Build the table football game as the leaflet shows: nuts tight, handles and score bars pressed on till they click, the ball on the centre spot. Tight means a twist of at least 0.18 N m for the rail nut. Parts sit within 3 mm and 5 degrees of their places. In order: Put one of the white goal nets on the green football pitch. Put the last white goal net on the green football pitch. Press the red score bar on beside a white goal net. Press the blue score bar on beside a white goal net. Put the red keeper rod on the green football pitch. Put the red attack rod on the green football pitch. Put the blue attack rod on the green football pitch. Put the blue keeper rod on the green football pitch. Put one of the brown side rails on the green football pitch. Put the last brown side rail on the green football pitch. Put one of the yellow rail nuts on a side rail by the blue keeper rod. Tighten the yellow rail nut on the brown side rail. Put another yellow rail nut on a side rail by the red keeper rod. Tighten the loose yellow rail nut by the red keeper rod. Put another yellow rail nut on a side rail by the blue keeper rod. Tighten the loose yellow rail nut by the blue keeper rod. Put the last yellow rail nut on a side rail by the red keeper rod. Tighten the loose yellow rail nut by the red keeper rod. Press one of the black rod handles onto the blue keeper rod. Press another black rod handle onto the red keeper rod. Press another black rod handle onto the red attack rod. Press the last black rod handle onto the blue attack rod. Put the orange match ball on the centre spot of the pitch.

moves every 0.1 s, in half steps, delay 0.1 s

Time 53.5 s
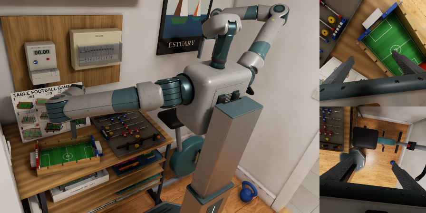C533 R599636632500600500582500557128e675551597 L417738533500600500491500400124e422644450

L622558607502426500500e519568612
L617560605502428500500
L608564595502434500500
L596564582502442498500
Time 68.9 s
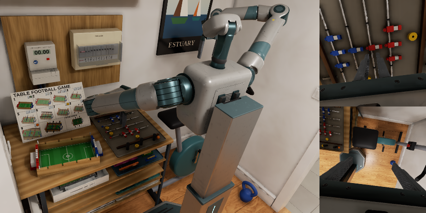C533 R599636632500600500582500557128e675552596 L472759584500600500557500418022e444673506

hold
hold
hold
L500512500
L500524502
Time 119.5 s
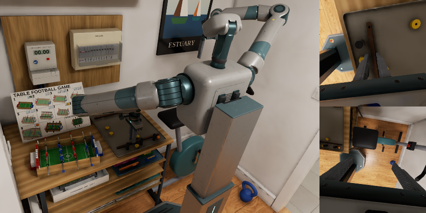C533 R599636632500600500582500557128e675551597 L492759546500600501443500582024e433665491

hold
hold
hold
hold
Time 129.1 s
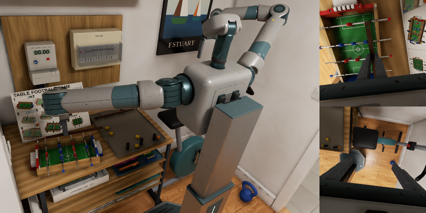C533 R599636632500600500582500557128e675552597 L394739521502600500457501590013e421635448

L430536480
L466524491
hold
L498502498
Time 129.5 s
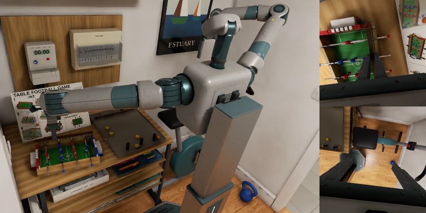C533 R599636632500600500582500557128e675552597 L382745518501600500459500591013e421638452

hold
hold
hold
hold
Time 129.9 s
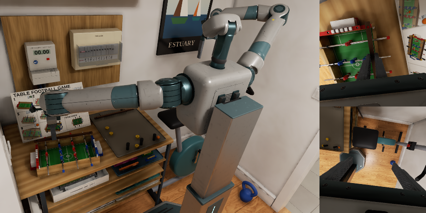C533 R599636632500600500582500557128e675552597 L382745518500600500459500591013e421638452

L504498499
L506496501
hold
hold
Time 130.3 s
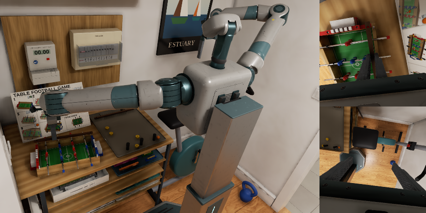C533 R599636632500600500582500557128e675552597 L382745518501600500459500591013e421638453

hold
hold
hold
hold
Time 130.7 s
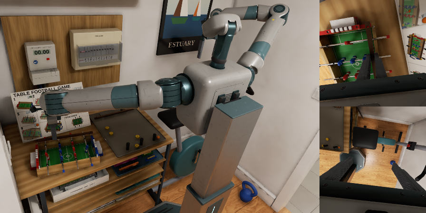C533 R599636632500600500582500557128e675552597 L382745518501600500459500591013e421638453

hold
hold
hold
L498498512
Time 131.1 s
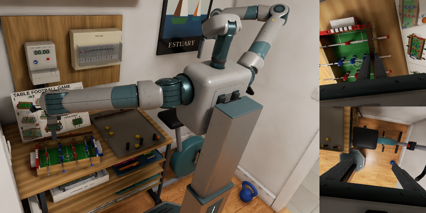C533 R599636632500600500582500557128e675552597 L382745518501600500459500591013e421638453

L493498521
L491500524
L495502517
L499502508502500502500
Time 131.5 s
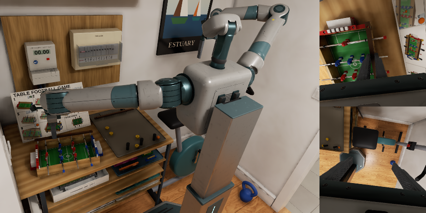C533 R599636632500600500582500557128e675552597 L381745521501600500459500591013e421639456

hold
L502500498
L502500498
L502504500
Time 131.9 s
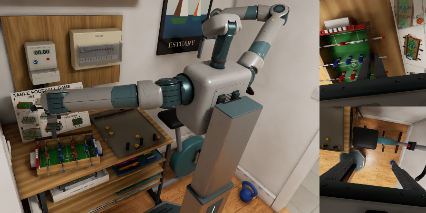C533 R599636632500600500582500557128e675552597 L381746522500600501459499591013e421639456

L502506500
L504508497500502500500
hold
L504502497
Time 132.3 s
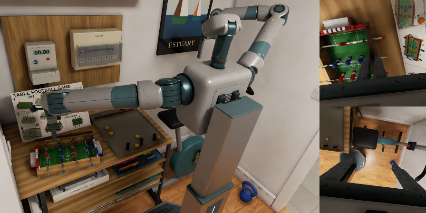C533 R599636632500600500582500557128e675552597 L381747522500600501460499591013e421640456

L502500500500498500500
L500502502
L501502504498496500500
L500504502498498500500
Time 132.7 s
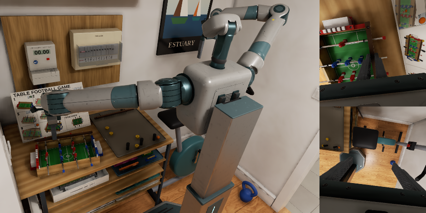C533 R599636632500600500582500557128e675552597 L381748522500600501459499591013e421641457

L502506500500500502500
L502512498
L502516498
L502518498
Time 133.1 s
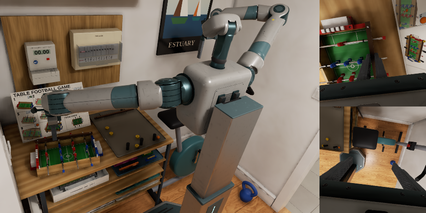C533 R599636632500600500582500557128e675552597 L381749522500600500459499591013e421641458

L502514498
L504508497
hold
L502502498498500502500
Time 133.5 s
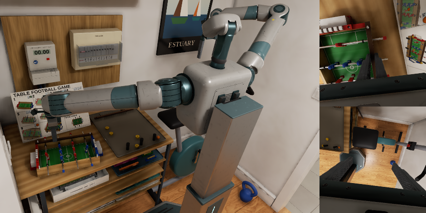C533 R599636632500600500582500557128e675552597 L381752522500600501459499591013e421643458

hold
hold
hold
hold
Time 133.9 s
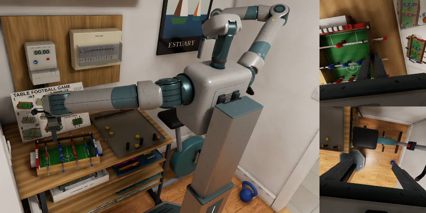C533 R599636632500600500582500557128e675552597 L381752522500600501459500591013e421643458

L502502500500500500514
L502502500500500500512
hold
hold
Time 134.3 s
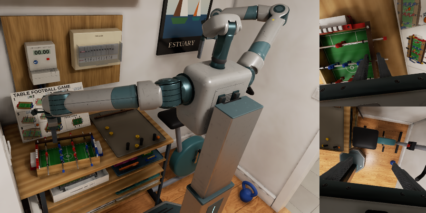C533 R599636632500600500582500557128e675552597 L381752522500600500459500591025e421643459

hold
hold
hold
hold
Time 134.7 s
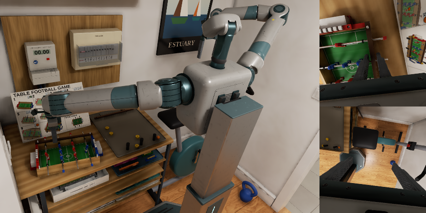C533 R599636632500600500582500557128e675552597 L381752522500600500459500591025e421643459

hold
hold
L502494498
L502482498
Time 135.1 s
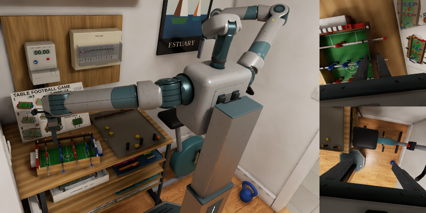C533 R599636632500600500582500557128e675552597 L381752522500600500459500591025e421643459

L504466499
L510454511
L520450525
L541456556500496500500e496480527
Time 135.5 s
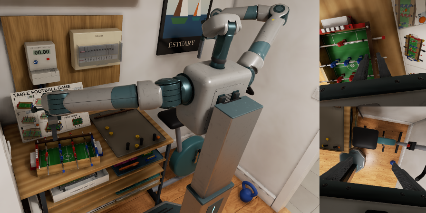C533 R599636632500600500582500557128e675552597 L381747523500600501459499591025e421641457

L562466590500494500500e496486555
L581478617500492500500
L591488630498492500500
L594494635498492500500
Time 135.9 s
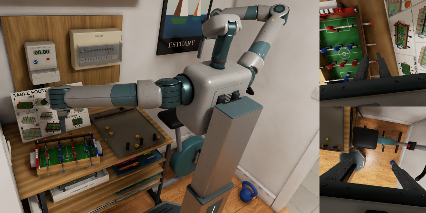C533 R599636632500600500582500557128e675552597 L389743535500600501456499590025e420639463

L596500637500492500500
L596506635500492500500e524520620
L596510635502492500500e531522623
L596514635502492500500e538522630
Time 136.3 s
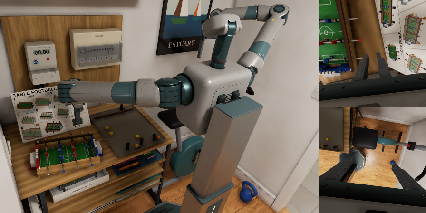C533 R599636632500600500582500557128e675552596 L406743560500600500452500588025e422641480

L594516635502494500500e547526634
L594518635500494500500
L594520635500492500500
L595526633500492500500
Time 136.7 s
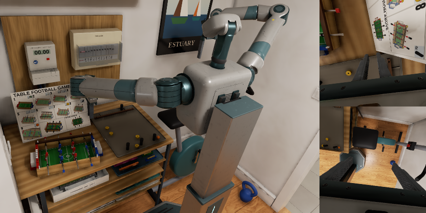C533 R599636632500600500582500557128e675552596 L421746583500600500448500586025e429645501

L593532631502492500500
L588538624502492500500
L578542613502494502500e616538624
L559542582502496502500
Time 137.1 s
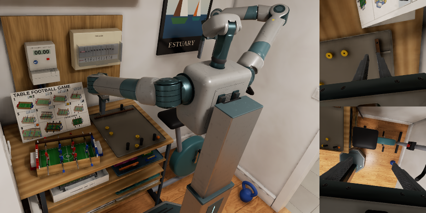C533 R599636632500600500582500557128e675552596 L434751602501600500445501583025e443651523

L538536553
L518522524502498502500
L507512507
hold
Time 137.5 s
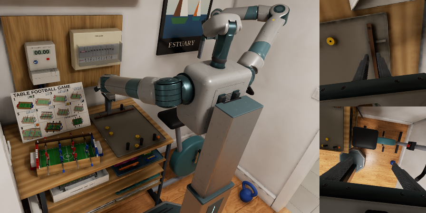C533 R600636632500600500582500557128e676551596 L442757614500600500443500582025e456656535

hold
hold
hold
hold
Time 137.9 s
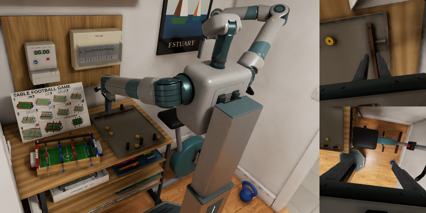C533 R599636632500600500582500557128e675551596 L442758614500600500443500582025e457657536

hold
L497496494
hold
hold
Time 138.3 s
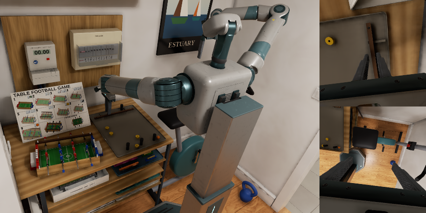C533 R599636632500600500582500557128e676551596 L442758614500600500443500582025e457657536

hold
hold
hold
hold
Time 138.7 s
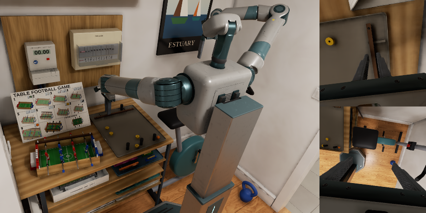C533 R599636632500600500582500557128e676551596 L442758614500600501443500582025e457657536

hold
hold
hold
hold
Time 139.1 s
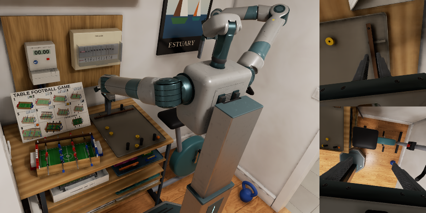C533 R599636632500600500582500557128e676551596 L442758614500600501443500582025e457656536

hold
hold
hold
hold
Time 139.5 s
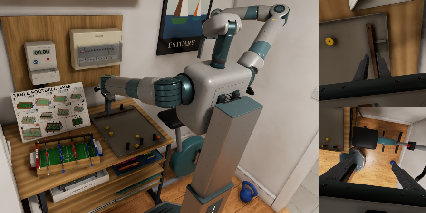C533 R599636632500600500582500557128e676551596 L442758614500600501443500582025e457656536

hold
hold
hold
hold
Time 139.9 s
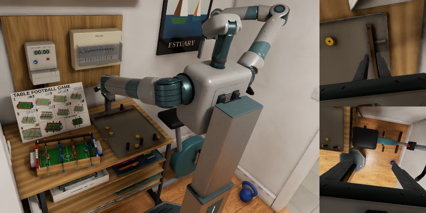C533 R599636632500600500582500557128e676551596 L442758614500600501443500582025e457657536

hold
hold
hold
hold
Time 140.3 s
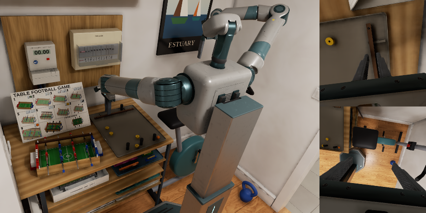C533 R599636632500600500582500557128e676551596 L442758614500600501443500582025e457657536

hold
hold
hold
hold
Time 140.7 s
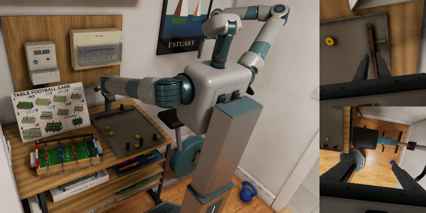C533 R599636632500600500582500557128e676551596 L442758614500600501443500582025e457657536

hold
hold
hold
hold
